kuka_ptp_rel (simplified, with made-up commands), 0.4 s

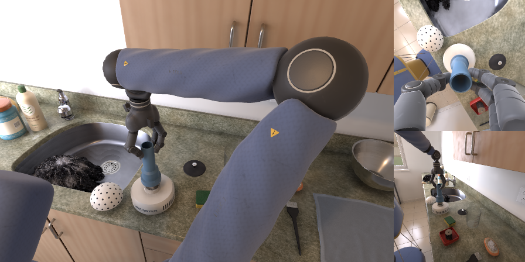R joints 153 24 -117 120 -63 50 -146, 546 -46 1174, 0 0 -100, 86 -51 0, 32, tips 0 -27 175, 15 28 178, -15 26 177. Torso joints 528. Camera -21 -344 1748, 77 17 -62, 24 -97 2

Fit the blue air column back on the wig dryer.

PTP_REL {A1 -0.54, A2 0.22, A3 0.28, A4 1.14, A5 0.41, A6 -1.47, A7 1.13}
GRIP(16.8)
